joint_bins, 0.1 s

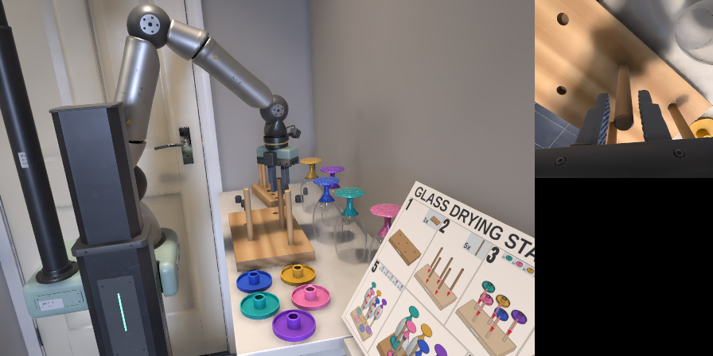R joints 80 13 -3 120 1 47 -37, 96 -406 150, 0 0 -100, -72 -69 0, 29. Torso joints 481. Base. Camera -923 -211 489, 95 -15 -28, -18 -98 -8

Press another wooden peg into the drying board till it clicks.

127 124 128 126 128 134 129 67 128 128 128 128
